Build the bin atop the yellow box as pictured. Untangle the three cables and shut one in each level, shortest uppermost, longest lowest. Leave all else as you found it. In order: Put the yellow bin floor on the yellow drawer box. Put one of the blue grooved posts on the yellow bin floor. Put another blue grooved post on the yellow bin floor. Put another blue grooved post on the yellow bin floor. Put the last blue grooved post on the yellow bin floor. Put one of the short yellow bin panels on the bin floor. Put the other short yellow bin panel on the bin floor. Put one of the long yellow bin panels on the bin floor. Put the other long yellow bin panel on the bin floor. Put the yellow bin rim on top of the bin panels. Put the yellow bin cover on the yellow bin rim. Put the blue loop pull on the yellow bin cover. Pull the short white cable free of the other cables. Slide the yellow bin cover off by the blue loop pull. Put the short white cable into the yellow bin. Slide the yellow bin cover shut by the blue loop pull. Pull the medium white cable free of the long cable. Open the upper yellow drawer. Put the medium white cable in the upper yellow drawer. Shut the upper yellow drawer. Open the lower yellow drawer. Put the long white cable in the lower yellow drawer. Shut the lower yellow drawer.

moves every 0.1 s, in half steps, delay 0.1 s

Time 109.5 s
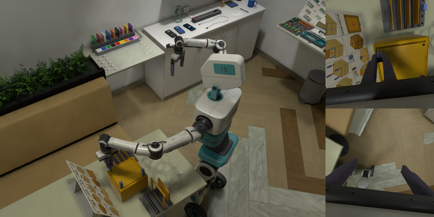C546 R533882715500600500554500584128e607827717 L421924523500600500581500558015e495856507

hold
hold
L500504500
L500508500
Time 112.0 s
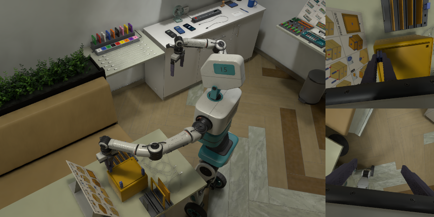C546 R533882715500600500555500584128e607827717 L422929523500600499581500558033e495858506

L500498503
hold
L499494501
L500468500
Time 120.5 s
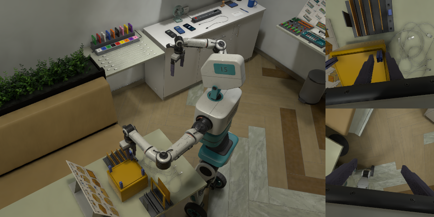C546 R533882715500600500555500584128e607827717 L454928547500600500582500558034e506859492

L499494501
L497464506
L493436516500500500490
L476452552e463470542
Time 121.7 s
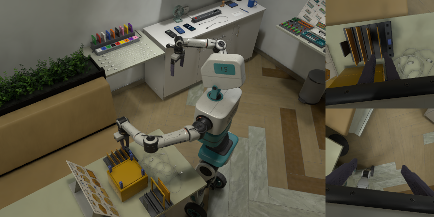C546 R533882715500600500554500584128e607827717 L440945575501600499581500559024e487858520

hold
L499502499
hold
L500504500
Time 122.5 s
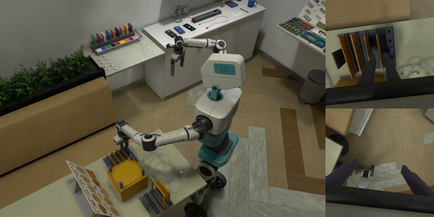C546 R533882715500600500554500584128e607827717 L438957578500600500581500559024e485864526

L500534500
L500520500
L500508500
L500502500
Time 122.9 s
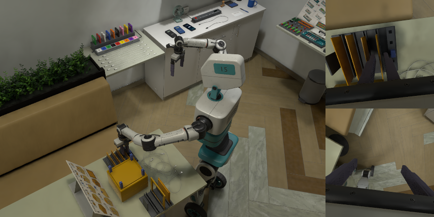C546 R533882715500600500554500584128e607827717 L439964578500600500581500559024e485867527

L500500500500500500476
hold
hold
hold
hold
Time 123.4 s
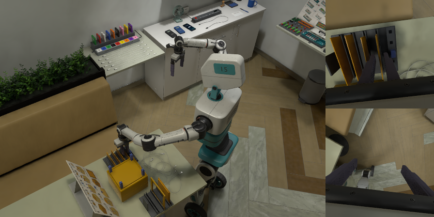C546 R533882715500600500554500584128e607827717 L439965578500600500581500559018e485867527

hold
hold
hold
L500474500
L499444499500500503500
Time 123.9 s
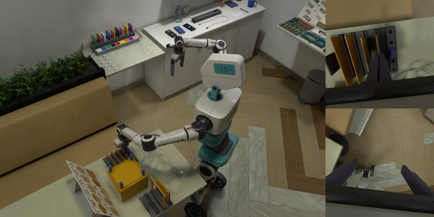C546 R533882715500600500554500584128e607827717 L439964578500600500581500559002e485867527

L490414487501498513500
L482400476503494523500
L475394469504490524500e527456439
L470396462501488518500
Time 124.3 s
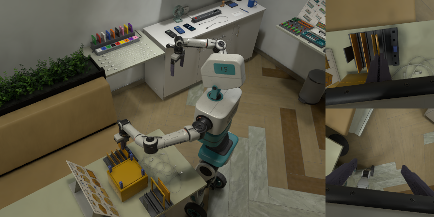C546 R533882715500600500554500584128e607827717 L436945575488599502579509561002e488860518

L468402450501488507500
L469412438500488497500
L476426422500492489500
L485438408497496486500
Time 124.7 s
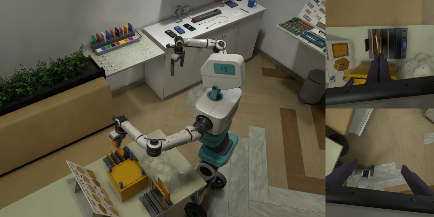C546 R533882715500600500554500584128e607827717 L429924563484599501573511568002e493854510

L493450400499500487500
L500458393499504487500
L506466390499508490500
L509470390497510492500
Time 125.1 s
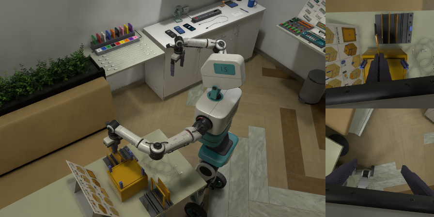C546 R533882715500600500554500584128e607827717 L428914541494600501574504567002e497853504

L513474388496510493500
L513476391497510494500
L513484402499510496500
L512490421499508496500
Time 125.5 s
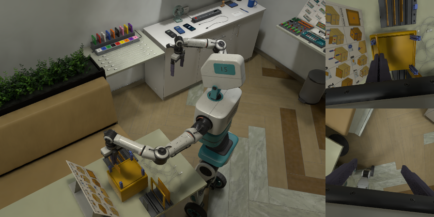C546 R533882715500600500554500584128e607827717 L431908517499600501579501561002e502854497

L506504455
L500512486497502500500
L500512500
L501504501
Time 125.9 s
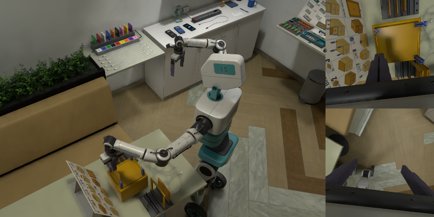C546 R533883715500600500554500584128e607827717 L432909509500600500581500558002e505856494

hold
hold
L497508500
L496516501501500499500
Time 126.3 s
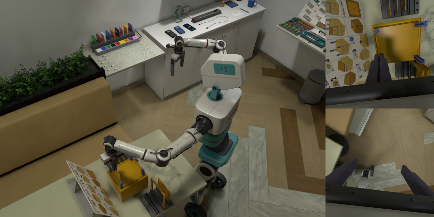C546 R533882715500600500554500584128e607827717 L432910509500600500581500558002e505856494

L497516500
L500514500
L501514499
L501514499
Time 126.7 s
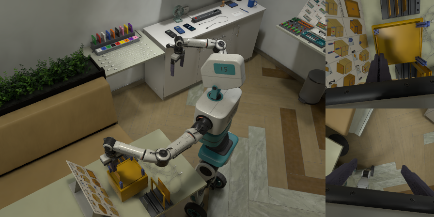C546 R533883715500600500554500584128e607827717 L432913509500600500581500558002e504856494

hold
hold
hold
L500524500
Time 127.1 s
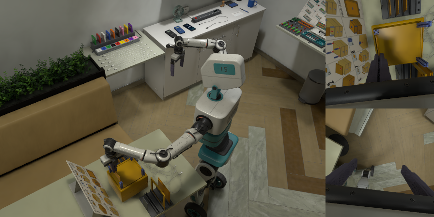C546 R533883715500600500554500584128e607827717 L432914509500600500581500558002e505857494

L500546500
L500554500
L500550500
L501540499
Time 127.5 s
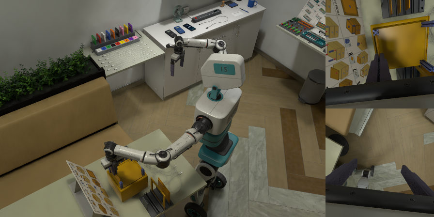C546 R533882715500600500554500584128e607827717 L431923509500600500581499558002e505858494

L501526499500500500522
L500512500
hold
hold
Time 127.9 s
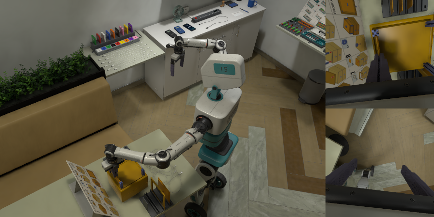C546 R533882715500600500554500584128e607827717 L432928509500600500581500558002e505859494

hold
hold
L500494500
L500466500
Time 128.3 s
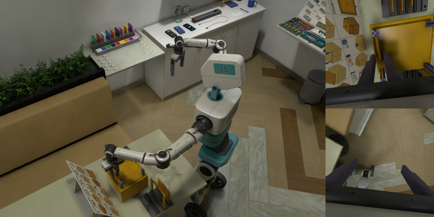C546 R533882715500600500554500584128e607827717 L432928509501600500581499558024e505859494

L499438507e497482506
L493438541499500501500
L486454576499502501500
L483472596497504500500
